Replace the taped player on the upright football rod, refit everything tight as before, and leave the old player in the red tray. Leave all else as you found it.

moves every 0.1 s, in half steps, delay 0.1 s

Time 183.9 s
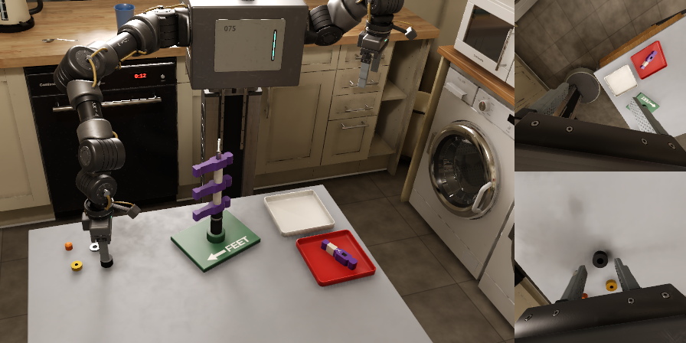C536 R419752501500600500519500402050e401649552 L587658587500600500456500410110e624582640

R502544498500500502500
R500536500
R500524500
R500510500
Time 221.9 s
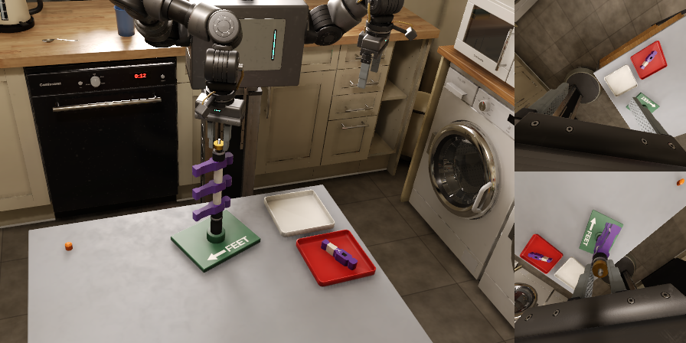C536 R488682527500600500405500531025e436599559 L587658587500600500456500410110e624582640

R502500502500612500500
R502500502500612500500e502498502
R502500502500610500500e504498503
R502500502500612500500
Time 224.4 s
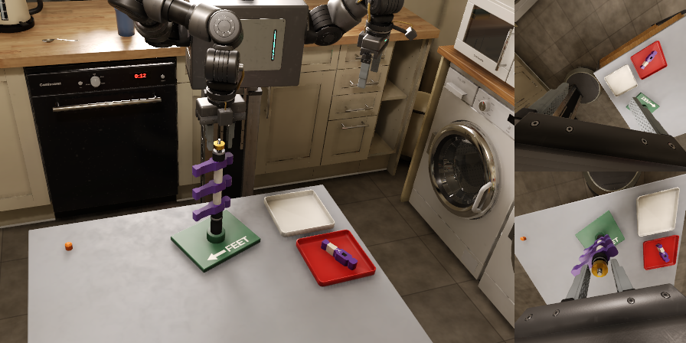C536 R489682527499600500592500540038e436600559 L587658587500600500456500410110e624582640

R500500502500388500500e508480514
R500500502500388500500
R500498500500388500500
R500500500500388500500
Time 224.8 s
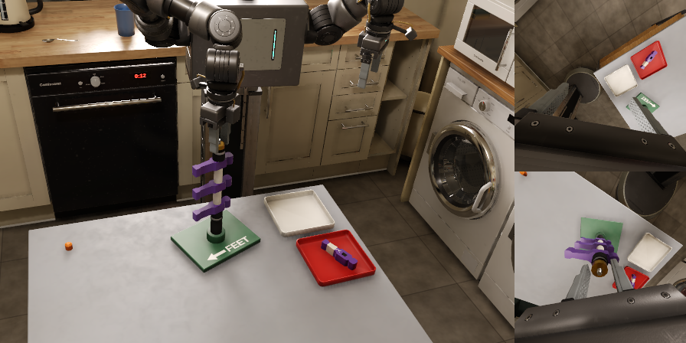C536 R489682527499600500540500592038e438596561 L587658587500600500456500410110e624582640

R500498500500388500500e505492507
R498500500502388500500
R500500500502388500500e500500500
R500500500500388500500e498502498
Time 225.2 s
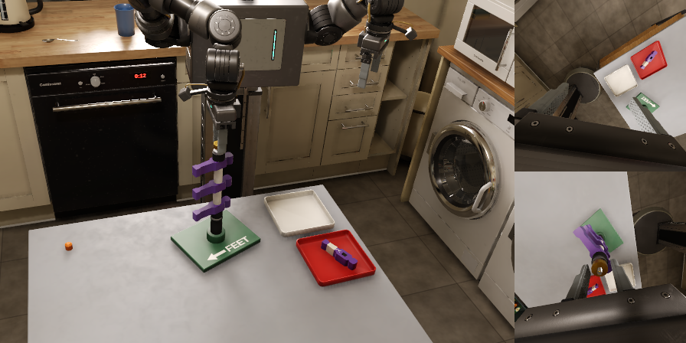C536 R489682527499600500463500593038e439594563 L587658587500600500456500410110e624582640

R500500500500388500500e496504497
R500500500500388500500
R500500500500390500500e500500500
R500498502500388500500
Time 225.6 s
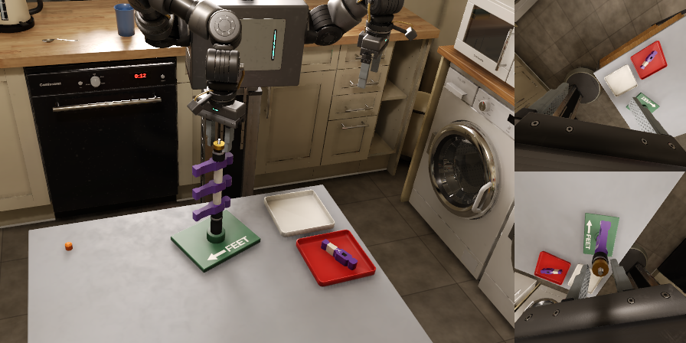C536 R489682527499600500408499540038e439594563 L587658587500600500456500410110e624582640

R500500502502388500500e498502500
R500500500502388500500
R500500500500390500500e498504498
R500498500500388500500
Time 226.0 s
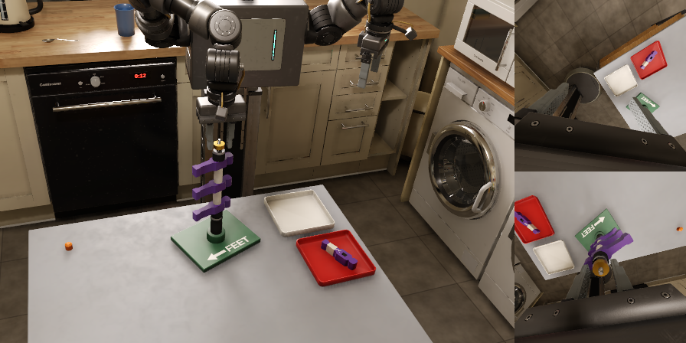C536 R489682528499600500407499462038e439594563 L587658587500600500456500410110e624582640

R498500500500388500500e496502497
R500500500502386500500
R500500500502388500500e496504497
R500500500500388500500
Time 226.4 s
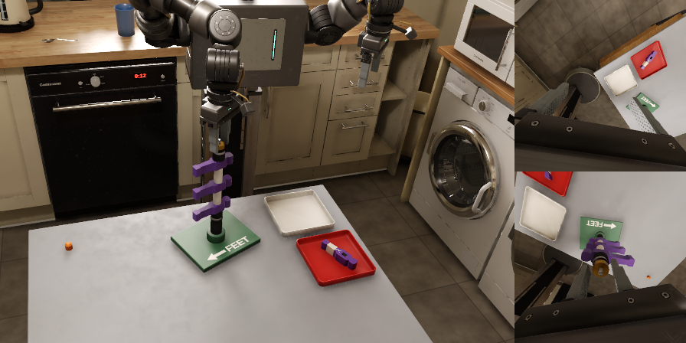C536 R489682527499600500460500408038e439594563 L587658587500600500456500410110e624582640

R500500500500388498500e494504497
R500498500502388500500
R498500500502390500500e498504498
R500500500500398500500
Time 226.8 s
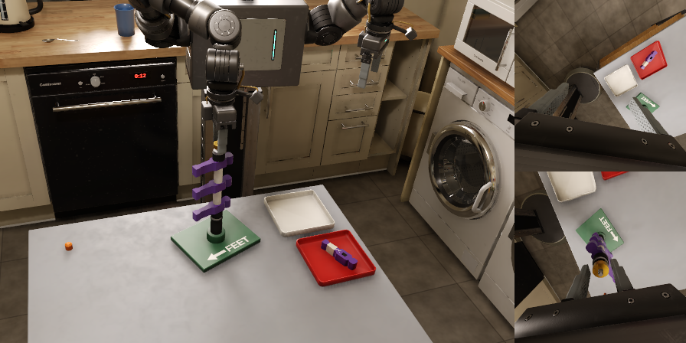C536 R489682527499600500538500407038e439594563 L587658587500600500456500410110e624582640

R500500500500414500500
R500498502500440500500
R500500502500472500500
hold
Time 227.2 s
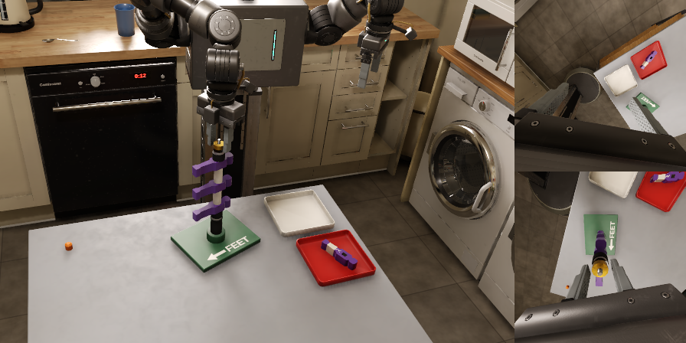C536 R489682527499600500584500445038e440593564 L587658587500600500456500410110e624582640

hold
R500500500500500500462
hold
hold
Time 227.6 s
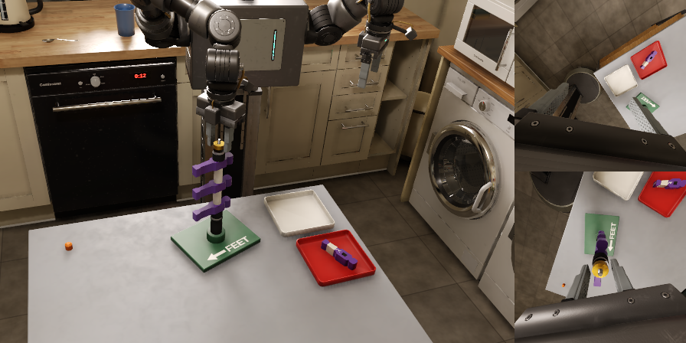C536 R489682527499600500586501448038e440592564 L587658587500600500456500410110e624582640

hold
hold
hold
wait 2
R500500500500516500500
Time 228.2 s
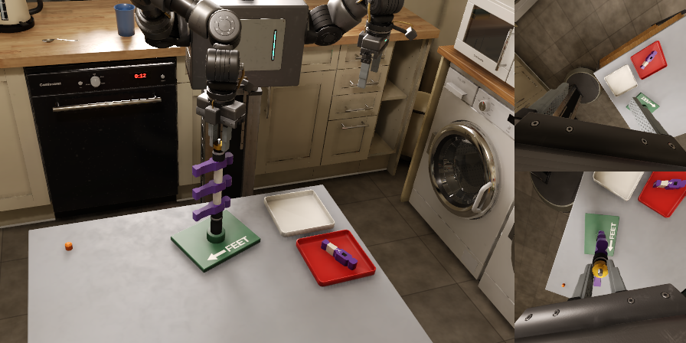C536 R489682527499600500586500448025e440592564 L587658587500600500456500410110e624582640

R500502500500536500500
R500502500500568500500
R500502500500594500500
R500502500500608500500
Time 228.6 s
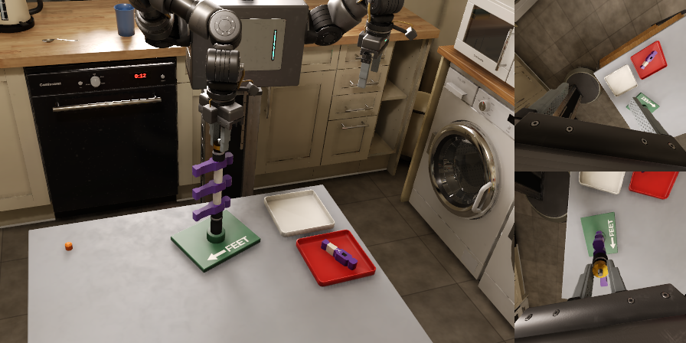C536 R489682527499600500564501423025e439594563 L587658587500600500456500410110e624582640

R500502500500612500500
R500502500498612500500
R500502502498614500500
R500502502498612500500e495508495
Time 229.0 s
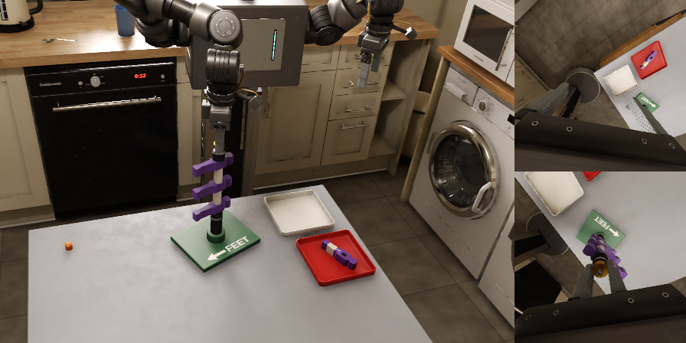C536 R489682527499600500492500400025e437598560 L587658587500600500456500410110e624582640

R500500502498612500500e498500500
R500500502498612500500e498502498
R499500504500612500500e500500500
R499500504500614500500
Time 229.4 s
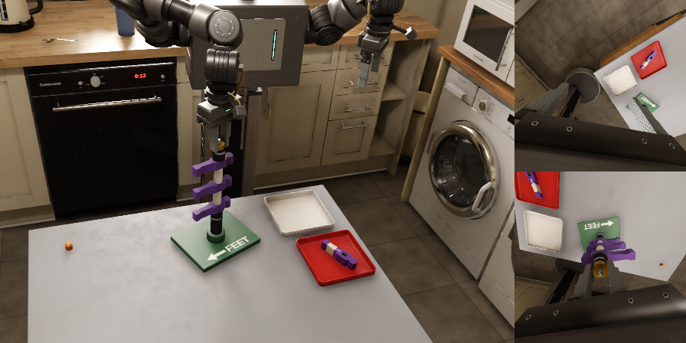C536 R489682527500600500424500436025e436600559 L587658587500600500456500410110e624582640

R499500504500612502500e502498502
R499500504500612502500e502498500
R501500504500612502500e503492505
R501500504500612502500
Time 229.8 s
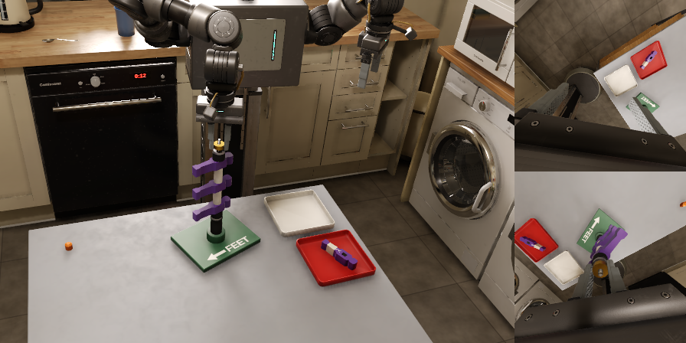C536 R489682527500600500400500509025e436600559 L587658587500600500456500410110e624582640

R501500504500612502500e502500500
R501500504500612502500e504498503
R501500504500612502500e504498501
R503500505500612500500e504498501
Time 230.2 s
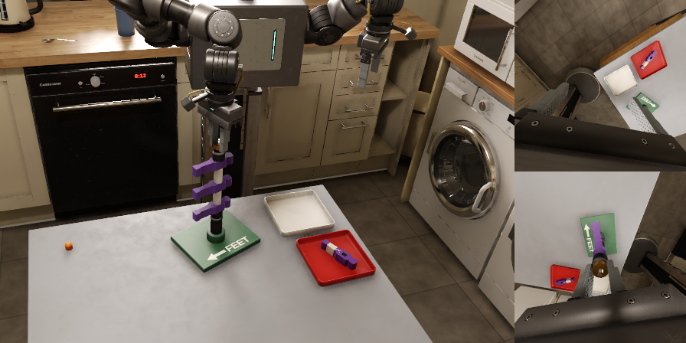C536 R488682527500600500436500577025e436599559 L587658587500600500456500410110e624582640

R504500503500612500500
R504500503500610500500e504498501
R504500503500612500500
R504500503500612500500e504496503
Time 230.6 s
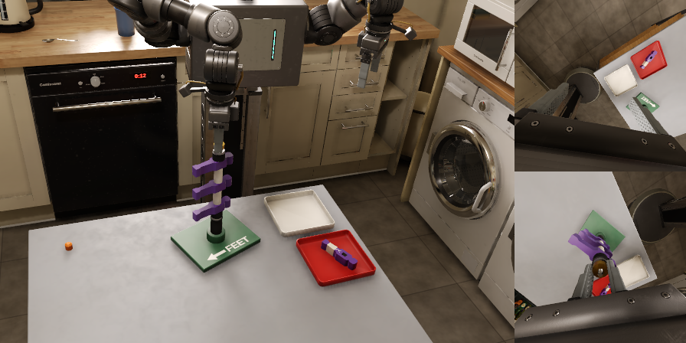C536 R488682527500600500509500600025e436600559 L587658587500600500456500410110e624582640

R504500501500612500500e504498503
R504500501500612500500e502500500
R502500500500610500500e502498500
R502500500500596502500
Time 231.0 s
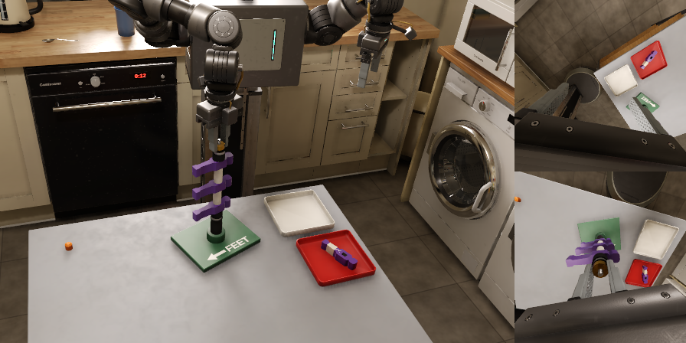C536 R488682527500600500577500564025e436600559 L587658587500600500456500410110e624582640

R502500500500574502500
R502500500500542500500
R502500500498516500500
hold
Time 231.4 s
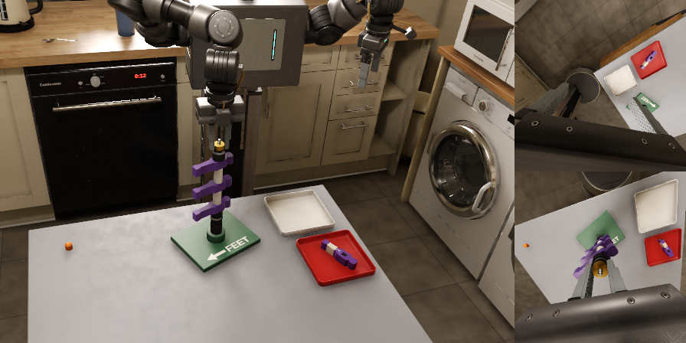C536 R488682527500600500597500525025e436601558 L587658587500600500456500410110e624582640

hold
R502500500500500500513
hold
hold
hold
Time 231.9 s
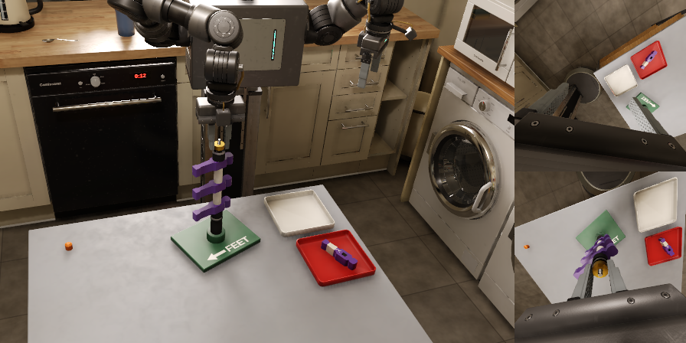C536 R489682528500600500597500524033e436601558 L587658587500600500456500410110e624582640

R500500500500496500500
R498500500500484500500
R498498500500466500500
R500498500500434500500e506484509
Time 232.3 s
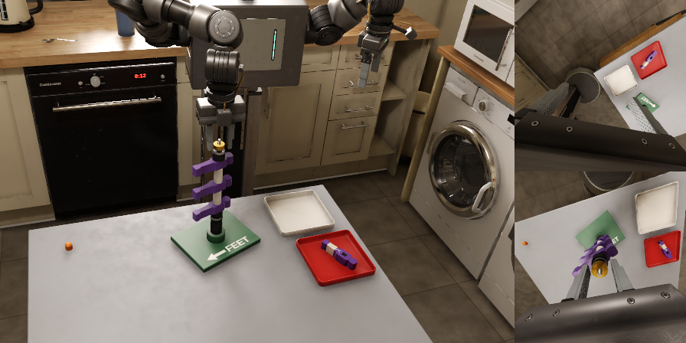C536 R489683527500600500595500531038e436601558 L587658587500600500456500410110e624582640

R502500500500406500500
R500500500500390500500
R500500500500388500500e509478516
R500498500500388500500
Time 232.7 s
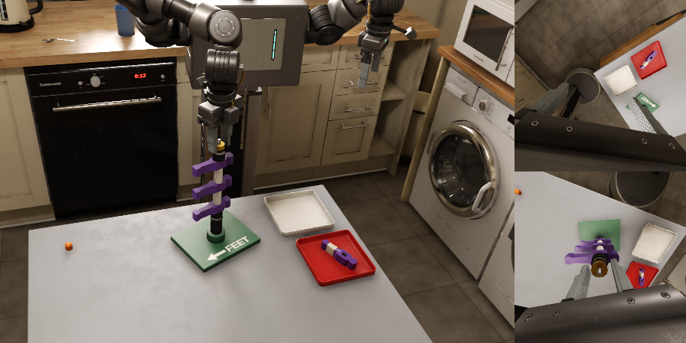C536 R489683527500600500557500582038e437598560 L587658587500600500456500410110e624582640

R500498502500388500500
R500498500500386500500e501494504
R498500500500386500500
R500502500502388500500e498504498
